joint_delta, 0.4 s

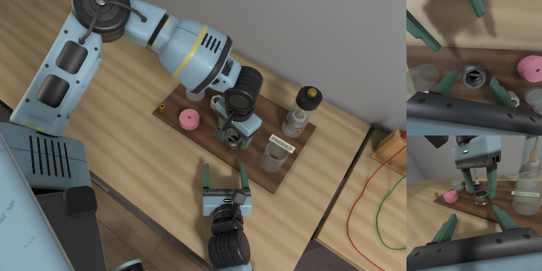R joints 80 7 -79 97 -155 28 30, 458 226 51, 32 91 -27, 94 -33 1, 80. L joints -29 137 39 100 112 -62 63, 517 311 53, -1 0 -100, -40 92 0, 74. Torso joints 403. Base. Camera 310 -16 774, 16 43 -89, 94 -33 1

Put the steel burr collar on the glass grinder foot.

R500500500500501500500500 L481503494499488521505500
